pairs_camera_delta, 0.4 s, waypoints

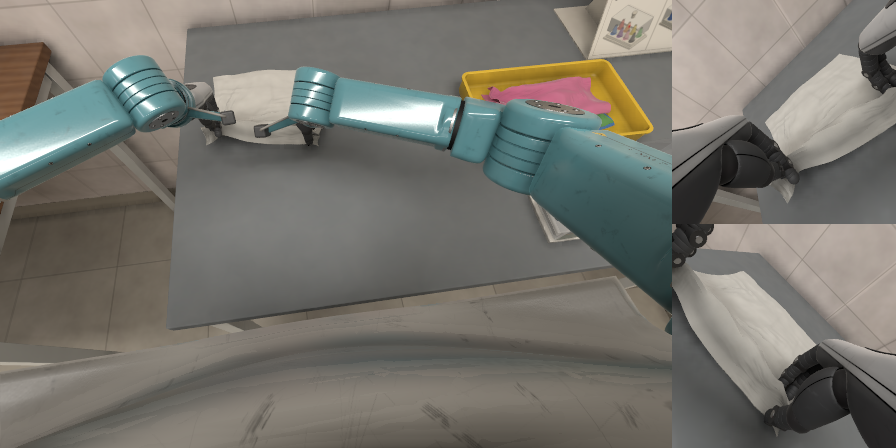R -58 -185 665, 0 41 91, -14 -91 40, 23, tips 14 33 126, 21 72 125, 4 70 125. L -230 -174 616, 0 41 91, 14 90 -40, 0, tips 11 -62 119, 20 -46 121, 4 -73 124. Base. Head -9 66. Camera 546, 0 -41 -91

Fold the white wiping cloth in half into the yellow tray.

R: position x=+2 y=-1 z=+4 rotation rx=+0.3 ry=+0.2 rz=+0.1 grip=-13 thumb thumb_x=+1 thumb_y=+14 thumb_z=-2 index index_x=+0 index_y=-1 index_z=+0 middle middle_x=+0 middle_y=-1 middle_z=+0 | L: position x=+0 y=+0 z=+1 rotation rx=-0.1 ry=-0.1 rz=+0.0 thumb thumb_x=+7 thumb_y=-13 thumb_z=-7 index index_x=-1 index_y=+7 index_z=-3 middle middle_x=+1 middle_y=+5 middle_z=-2 | base forward=+0 left=-1 turn_left=+0.0 | head pan=-0.1 tilt=+0.0
